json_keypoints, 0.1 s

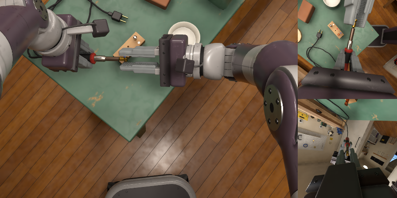R 531 9 160, 19 96 -23, -85 5 -53, 20. L 548 97 143, -2 -24 -97, -98 18 -2, 19. Camera 339 -13 824, 16 -2 -99, -11 -99 0
{"right": {"points": [508.3, -105.6, 187.1, 548.3, 8.1, 170.6, 514.5, 10.0, 149.6]}, "left": {"points": [550.9, 125.5, 259.4, 529.4, 100.1, 142.5, 567.5, 93.1, 143.4]}}

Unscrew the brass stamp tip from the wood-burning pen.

{"right": {"points": [508.4, -105.7, 186.7, 540.1, 8.5, 165.2, 523.1, 9.4, 154.7]}, "left": {"points": [550.8, 125.7, 259.6, 538.5, 98.5, 143.0, 558.2, 94.9, 143.4]}}
